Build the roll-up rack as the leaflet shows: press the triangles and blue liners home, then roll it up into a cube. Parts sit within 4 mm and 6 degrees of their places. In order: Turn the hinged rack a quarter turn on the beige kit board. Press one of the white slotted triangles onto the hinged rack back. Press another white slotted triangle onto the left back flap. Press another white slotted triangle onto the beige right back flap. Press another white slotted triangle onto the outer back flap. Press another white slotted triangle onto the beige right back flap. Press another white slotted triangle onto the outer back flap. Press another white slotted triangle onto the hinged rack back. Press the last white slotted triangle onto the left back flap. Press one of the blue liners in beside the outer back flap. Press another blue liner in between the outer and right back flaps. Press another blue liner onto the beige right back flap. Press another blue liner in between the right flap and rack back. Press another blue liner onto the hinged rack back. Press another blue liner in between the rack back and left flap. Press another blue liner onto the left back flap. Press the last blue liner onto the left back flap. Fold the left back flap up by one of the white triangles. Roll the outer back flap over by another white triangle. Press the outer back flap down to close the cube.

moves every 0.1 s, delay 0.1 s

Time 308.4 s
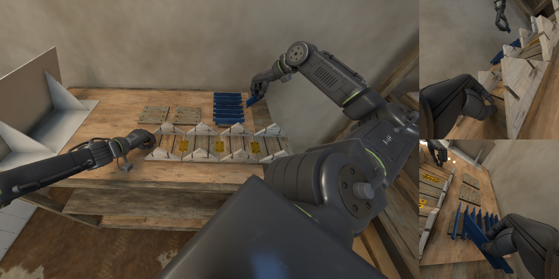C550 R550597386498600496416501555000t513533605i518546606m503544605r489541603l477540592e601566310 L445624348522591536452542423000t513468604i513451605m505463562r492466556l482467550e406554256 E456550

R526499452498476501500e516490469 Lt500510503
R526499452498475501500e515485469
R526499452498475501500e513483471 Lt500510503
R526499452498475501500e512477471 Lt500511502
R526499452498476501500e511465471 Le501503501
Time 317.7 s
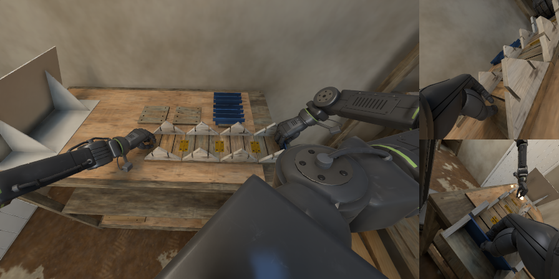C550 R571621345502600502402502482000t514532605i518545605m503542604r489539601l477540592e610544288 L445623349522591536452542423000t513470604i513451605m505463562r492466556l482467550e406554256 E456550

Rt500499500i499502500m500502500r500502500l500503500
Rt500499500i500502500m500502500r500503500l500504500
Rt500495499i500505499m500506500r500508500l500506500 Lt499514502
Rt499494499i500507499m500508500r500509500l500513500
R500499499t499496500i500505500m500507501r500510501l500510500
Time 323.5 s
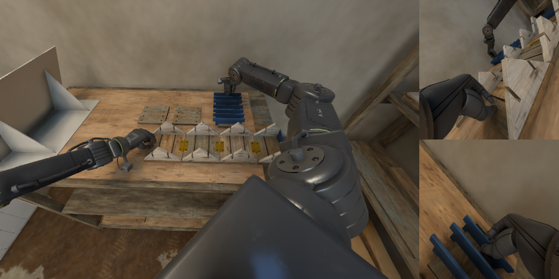C550 R524621426500600500485500599003t513531605i518547606m503546605r489546602l477546592e569569340 L446623348522591536452542423000t513470604i513451605m505463562r492466556l482467550e406554256 E456550

Rt500505498i500496498m500500499r500496500l500497500
Rt501510496i500494497
Rt501515495i500495497m501499499
R499498499i499495497 Lt497510502
R499491499t501513495i499495497
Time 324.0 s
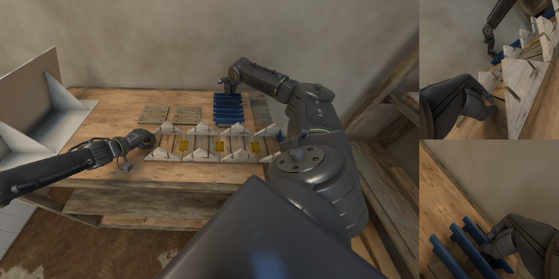C550 R524621426500600500485500599000t513531604i518544606m503544604r489541602l476542592e569569340 L446623348522591536452542423000t513470604i513451605m505463562r492466556l482467550e406554255 E456550

R499480499t501512496i499495497
R500463499i500495497
R501450497500499500500i500495497r501499499
R503444491500496500500
R507448483500491500500t501513495i500496497r501498499
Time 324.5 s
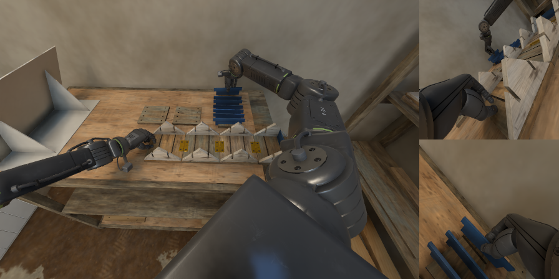C550 R524611426499600500485500599000t513532605i517544606m504544604r489541603l476542592e570566340 L446623348522591536452542423000t513470604i513451605m505463562r492466556l482467550e406554255 E456550

R511465473500485500500
R514481464499480501500
R516494459499477501500t500510496i499492496
R517498457499476501500
R517500456499476501500
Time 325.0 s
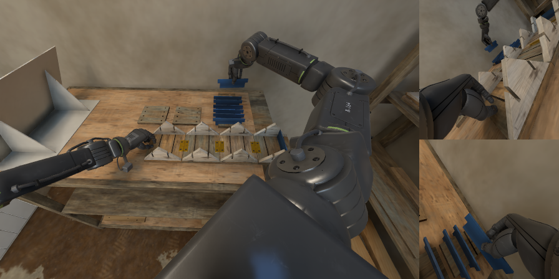C550 R529597416499600500465500594000t513534604i518547606m504545605r490541603l476542592e582555334 L446623348522591536452542423000t513470604i513451605m505463562r492466556l482467550e406554256 E456550

R517500456498476501500 Lt498511502
R518500456498476501500
R518500456498476501500
R518499457499476501500
R518500457499476501500
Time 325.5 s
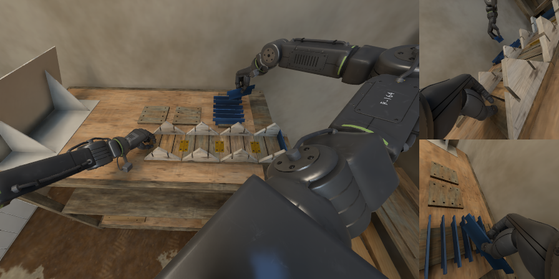C550 R536597398499600498435501576000t513533604i517547605m504545605r490541603l476542592e593539321 L446623349522591536452542423000t513470604i513451605m505463562r492466556l482467550e406554256 E456550

R517500457498475501500
R517500457498475501500t500509497i500492497m500497498r500498499
R517500456498475501500
R517500456499476502500
R517500456499476502500
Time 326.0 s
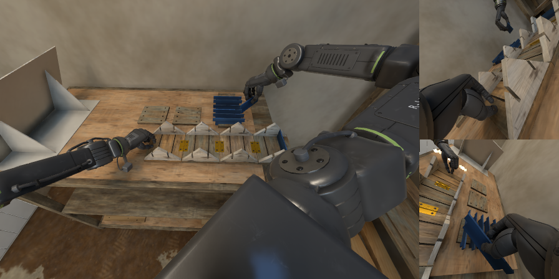C550 R543597380499600497412501548000t513533604i517546605m504544604r489541602l476542592e600535310 L445623349522591536452542423000t513470604i513451605m505463562r492466556l482467550e405554256 E456550

R517500457498476501500
R517500457498475501500
R517500457498475501500
R517500456499475501500
R518501457499476500500
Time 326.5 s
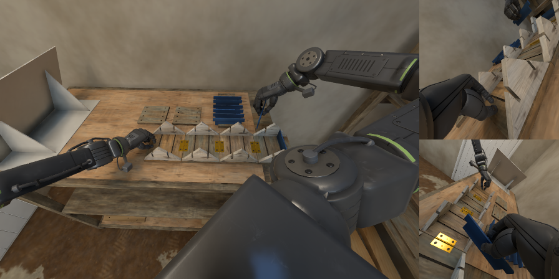C550 R550597362498600495401499515000t513533604i517546605m504544604r489541602l476542592e605535299 L445623349522591536452542423000t513470604i513451605m505463562r492466556l482467550e405554256 E456550

R516508461499478500500
R513516467498481500500
R508521478
R505522488499494500500
R502515495
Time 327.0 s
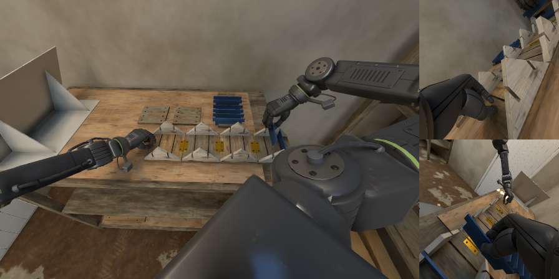C550 R556601347499600493401499486000t513533604i517546605m504544604r489541602l476542592e607536292 L445623349522591536452542423000t513470604i513451605m505463562r492466556l482467550e405554256 E456550

R500508498500499500500
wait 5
Lt498512502
hold
hold
R500503499501498501500
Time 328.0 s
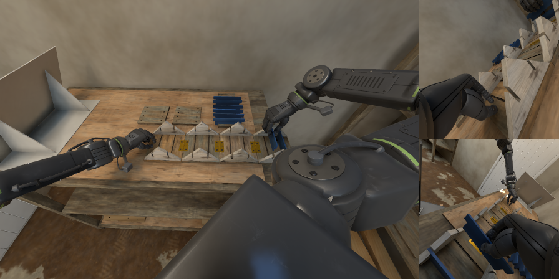C550 R556606346500600493401498484000t513533604i517546605m504544604r489541602l476542592e607537293 L445623349522591536452542423000t513470604i513451605m505463562r492466556l482467550e405554256 E456550

R500507499502497502500
R500509499501497502500
R499509500500498502500
R499507500
R499505500
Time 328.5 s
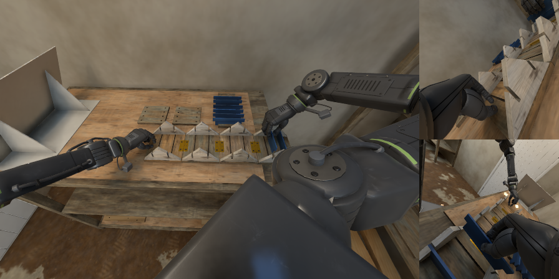C550 R556609346497600494402496481000t513533604i517546605m504544604r489541602l476542592e607538294 L445623349522591536452542423000t513470604i513451605m505463562r492466556l482467550e405554256 E456550

R500503500
R500501501
R500501500502500499500
R500501499504500499500t499509497i500493498
R500503497506500500500
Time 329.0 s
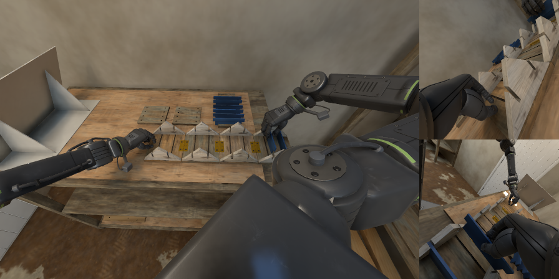C550 R556610347497600495402496481000t513533604i517546605m504544604r489541602l476542592e607539295 L445623349522591536452542423000t513470604i513451605m505463562r492466556l482467550e405554256 E456550

R499504496506500500500
R499506497505500500500
R499506498
R500506499
R500504499
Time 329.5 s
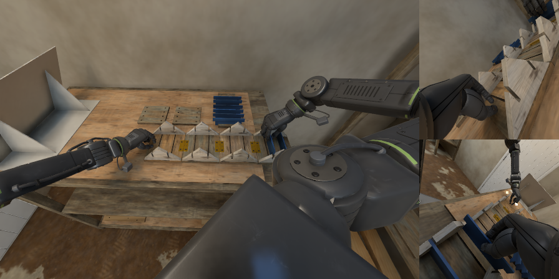C550 R556612346498600501402498481000t513533604i518546606m504544604r489541602l476542592e608539292 L445623349522591536452542423000t513470604i513451605m505463562r492466556l482467550e406554256 E456550

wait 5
Lt498513502
hold
hold
R501502499499501504500
R502503499499502507500
R502504499499502507500
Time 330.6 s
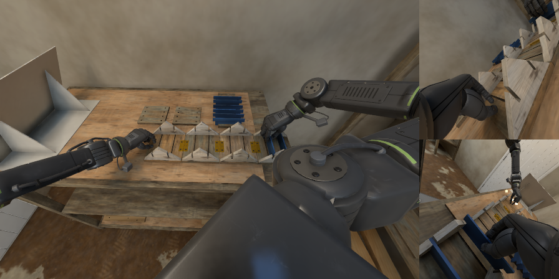C550 R556613346497600501402497481000t513533604i518546606m504544604r489541602l476542592e608540292 L445623349522591536452542423000t513470604i513451605m505463562r492466556l482467550e406554256 E456550

R502503499
R502502499
R503501499
R502501499
R501502499
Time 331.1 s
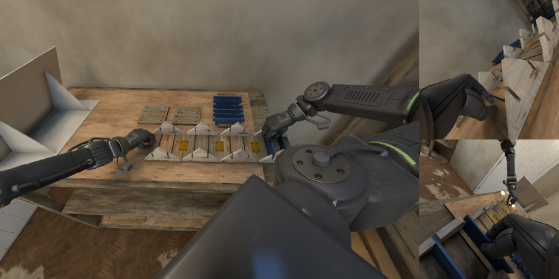C550 R557615346490600500402491483000t513533604i518546606m504544604r489541602l476542592e609542291 L445623349522591536452542423000t513470604i513451605m505463562r492466556l482467550e405554256 E456550

R499505499500500497500
R499507499500500494500
R498508499500500494500
R499508499500500495500
R499507499
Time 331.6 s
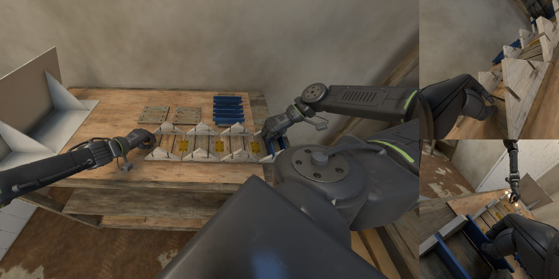C550 R557617346495600500402495483000t513533604i518546606m504544604r489541602l476542592e608541293 L445623349522591536452542423000t513470604i513451605m505463562r492466556l482467550e406554256 E456550

R500506499 Lt498512502
R499505499
R499504499
hold
hold
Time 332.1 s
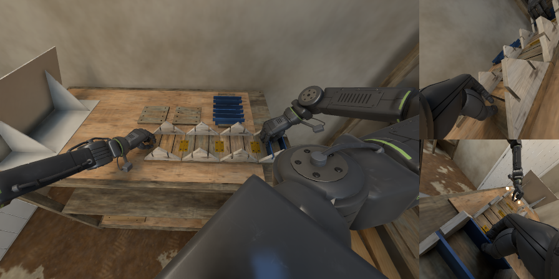C550 R557620346497600500402497483000t513533604i518546606m504544604r489541602l476542592e608541294 L445623349522591536452542423000t513470604i513451605m505463562r492466556l482467550e405554256 E456550

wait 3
Rt501521491i499486494m500494497r501496498
R500501499t505536478i498478488m500489494r501494497
R500504499t507543467i497473483m501487492r502493496
R500508499
R500510499i497473483m498487491
R500511499m501487492
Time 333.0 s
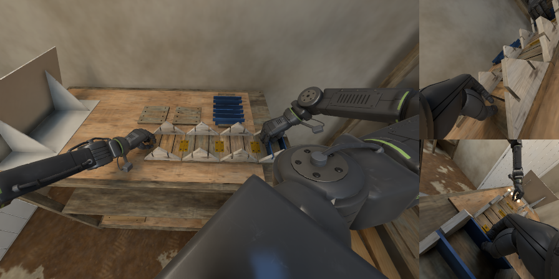C550 R557621346497600500402497482000t514534604i518545605m503543603r490540602l476542592e608542295 L445623349522591536452542423000t513470604i513451605m505463562r492466556l482467550e406554256 E456550

R500511499t508543464m501489494r500495497
R500510499
hold
hold
Lt499513502
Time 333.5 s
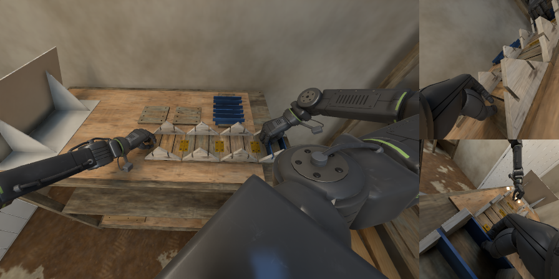C550 R557621347497600501402497482000t515535603i518545605m504543603r489540601l476542592e608542296 L446623349522590536452543423000t512469604i513451605m505463562r492466556l482467550e406555257 E456550

hold
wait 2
R499504499
R499501499t503535477i498479489m501492496r501496498
R499500499t501514495i499492497m500497499r500499500 Lt499514502
Rt500499500i500501500m499500500r500501500l500501500
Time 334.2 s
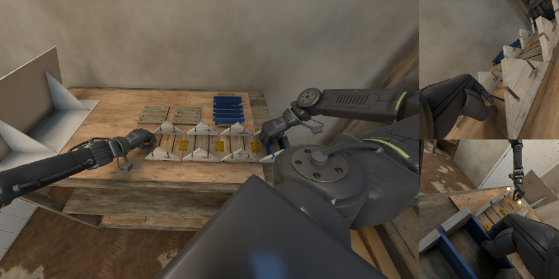C550 R557621347497600500402497482000t516535603i518545605m505543603r489540601l476542592e608542296 L446623349522591536452542423000t512470604i513451605m505463562r492466556l482467550e406554256 E456550

R500501498i500501500m498501500r500501500l500502500
Rt500499499i500502500m500502500r500502500l500503500 Lt499513503
Rt500499499i500502499m500503499r500503500l500503500
Rt499495500i500505500m500506500r500507500l500507500
Rt498494501i500506500m500507501r500509500l500510500
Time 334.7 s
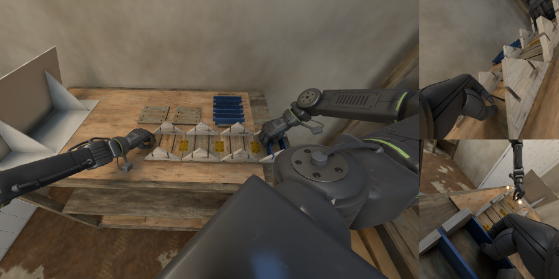C550 R557622346497600500402497482003t516531603i518548605m504546603r489543601l477545592e608542295 L445623349522591536452542423000t513470604i513451605m505463562r492466556l482467550e406554256 E456550

Rt497495501i500504500m500505502r500509501 Lt498513502
hold
R499498499m500501501
R499491499t499500500
R499480499r501500500
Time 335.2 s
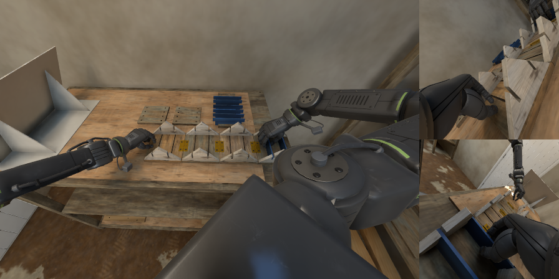C550 R557621346497600500402497483014t513526604i518553605m503552605r489553602l476554592e608542295 L445623349522591536452542423000t513470605i513451605m505463562r492466556l482467550e405554256 E456550

R500464500
R499451502500501500500
R495450510500507500500
R490457519500513500500
R485473528499518500500
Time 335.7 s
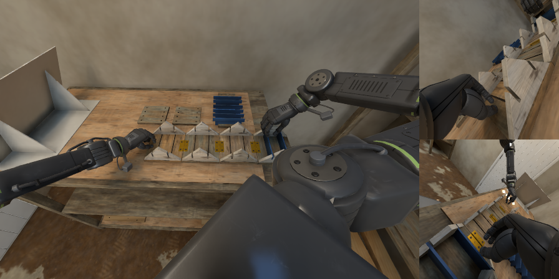C550 R556605348498600501401498487014t513526604i518553605m503552605r490553602l476554592e608538291 L445623349522591536452542423000t513470605i513451605m505463562r492466556l482467550e405554256 E456550

R483486534499522500500
R481495537500523500500
R481498538500524500500
R482500538500525500500
R482500537501525500500
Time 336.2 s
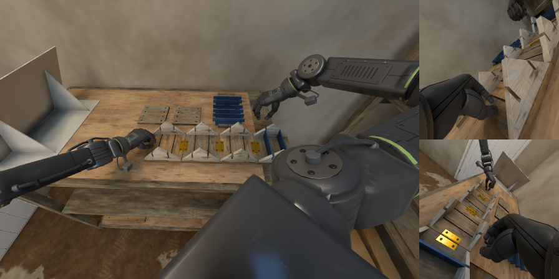C550 R549600363498600500402498518014t513526604i518553605m503552605r490553602l476554592e606536297 L445623349522591536452542423000t513470605i513451605m505463562r492466556l482467550e405554256 E456550

R482500537501525500500
R481500537501524500500 Lt498513501
R481500538501524500500
R481500538501524500500
R481499538501525500500 Lt497512502
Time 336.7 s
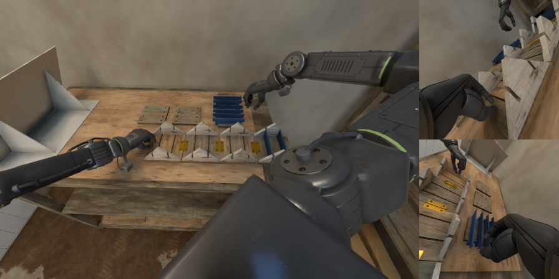C550 R542600379499600500414499551014t513526604i518553605m503552605r490553602l476554592e601534307 L445623349522591536452542423000t513470604i513451605m505463562r492466556l482467550e405554256 E456550

R481499537500525500500
R481500537500525500500
R482500538501525500500
R482500538501524499500
R482500538501524499500
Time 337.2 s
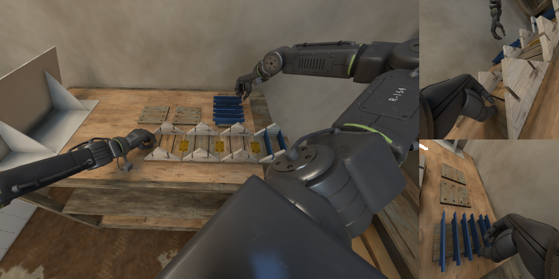C550 R535600395499600499437500578014t513526604i518553605m503552605r490553602l476554592e594535319 L446623349522591536452542423000t513470604i513451605m505463562r492466556l482467550e406554256 E456550

R482500538501525499500
R482500538501525500500 Lt498511502
R482501538501525500500 Lt498511503
R483504536501524500500
R485518531501521499500
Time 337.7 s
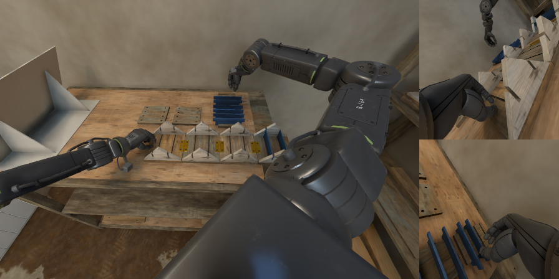C550 R527601411499600499467501594014t513526604i518553605m503552605r490553602l476554592e586551331 L446623348522591536452542423000t513470604i513451605m505463562r492466556l482467550e405554256 E456550

R488531523501516499500 Lt498511502
R492535514501510499500
R497530506
R499519501 Lt497511502
hold
